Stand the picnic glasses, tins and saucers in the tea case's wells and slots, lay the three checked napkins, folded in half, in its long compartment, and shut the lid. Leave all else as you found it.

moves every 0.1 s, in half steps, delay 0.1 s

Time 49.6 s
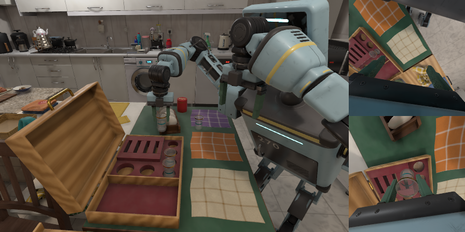C527 R487606445500600501600500493049e528536510 L548561384499600500559501419110e587544329

R543506422e479486455
R537526433e472498457
R530548445e465510463
R517560466e462524477
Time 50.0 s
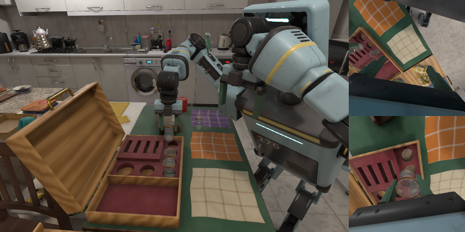C527 R496610430500600501600500493049e524532500 L548561384499600500559501419110e587544328

R507562488
R501548498
R498528499
R500512500
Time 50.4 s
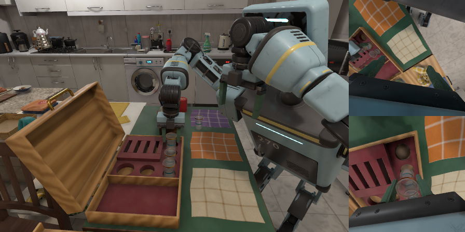C527 R497621427500600500600500492049e518536496 L548561384499600500559501419110e587543328

hold
hold
hold
R499502502
R501506503
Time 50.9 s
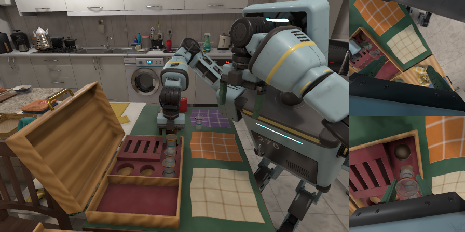C527 R498622427500600500600500493049e517537495 L548561384499600500559501419110e587543328

R502512505
R502516507
R500520504
R501524503
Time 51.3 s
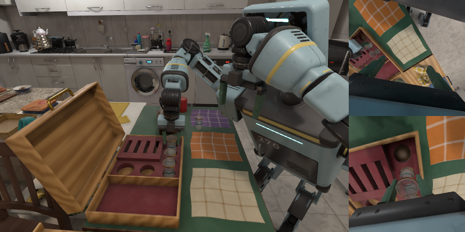C527 R498624428500600500600500493049e517537496 L548561384499600500559501419110e587543328

R500524500
R501522498
R500516500
R500508500
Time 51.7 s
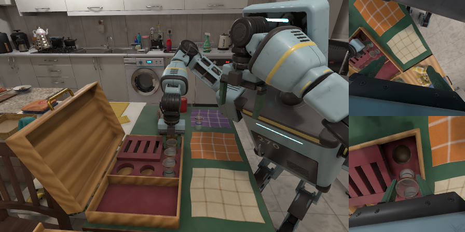C527 R498630428500600500600500493049e515539495 L548561384499600500559501419110e587543328

hold
hold
R500504500500500500518
hold
hold
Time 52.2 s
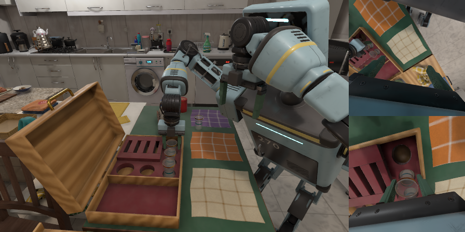C527 R498631428500600500600500493059e515539494 L548561384499600500559501419110e587543328

hold
R500494500
R500486500
R500470500
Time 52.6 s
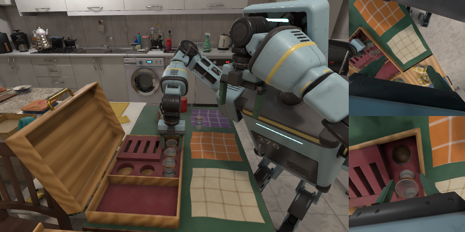C527 R498630428500600500600500493067e515539494 L548561384499600500559501419110e587543328

R500452500
R501436503
R500426506
R498428516500506500509
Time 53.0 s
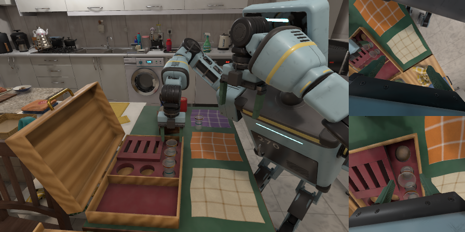C527 R498621428500600500600500493067e518537497 L548561384499600500559501419110e587543328

R497438531501514498500e532490534
R497456542501520498512
R497470546500522500500
R497482542500520500503
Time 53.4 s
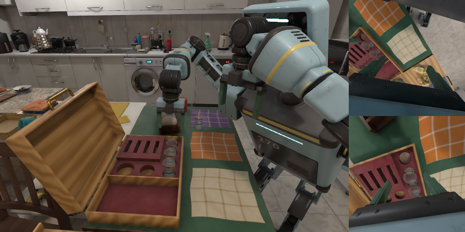C527 R497607435500600500598500482085e524535505 L548561384499600500559501419110e587544328

R497488529500514500500
R499494515
R500498504503502499500
hold
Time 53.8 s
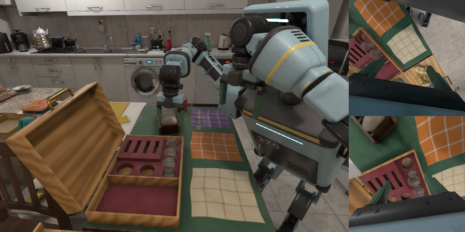C527 R497605441500600499596500474088e528538511 L548561384499600500559501419110e587544329

hold
hold
R499500502
R496498505499502502500
R492496510501504503500
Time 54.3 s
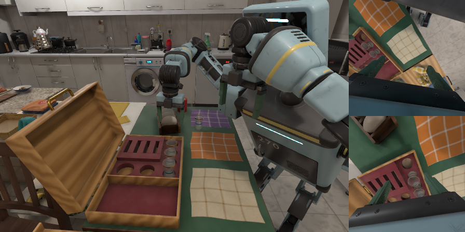C527 R497605441500600500596500473088e528537510 L548561384499600500559501419110e587544329

R487492518502506505500e513492505
R483488528504510506500e519490507
R480484535503512508500e523492513
R475482544505516508500e526492516
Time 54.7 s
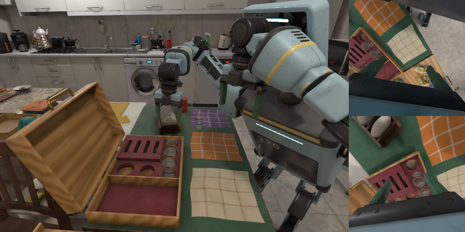C527 R494603446497600502594504467088e530536512 L548561384499600500559501419110e587544329

R473478554505518508500e531490518
R471474564505522510500e537492521
R472470573506524511500e542494525
R475470582506526511500e544496525
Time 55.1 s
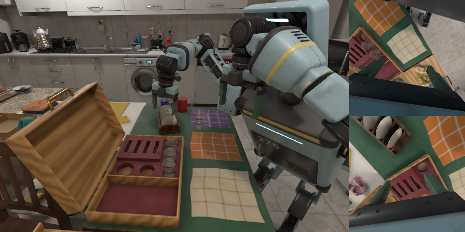C527 R488598458490599506588512454088e537535516 L548561384499600500559501419110e587543328

R476468589506530513500e549496527
R482470598505532510500e552500531
R489472607503534510500
R498474613503536510500
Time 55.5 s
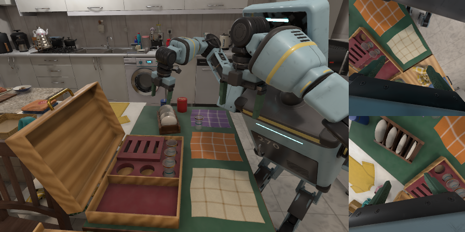C527 R483591478484598512575520436088e547535523 L548561384499600500559501419110e587543328

R504478617502538507500
R514486621500538506500e559524536
R522494622498538506500e558532537
R528504618495538502500e557534535
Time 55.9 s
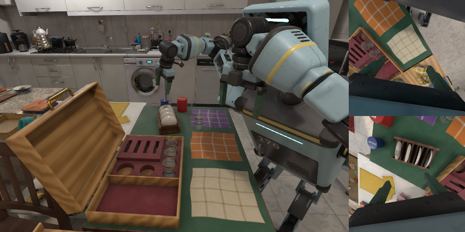C527 R485587503483597516553523418088e560538530 L548561384499600500559501419110e587543328

R536512612494538500500e554538532
R541522606494536498500e551542528
R546530599493534497500e550544526
R547538589491532496500e546546524
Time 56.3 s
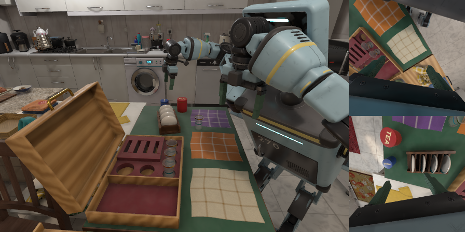C527 R493591527487598515529519406088e573547537 L548561384499600500559501419110e587544328

R548544581489530496500e543550523
R546546569490526494500e536548518
R544548558490524492500e533546515
R540548547492520493500e527542513
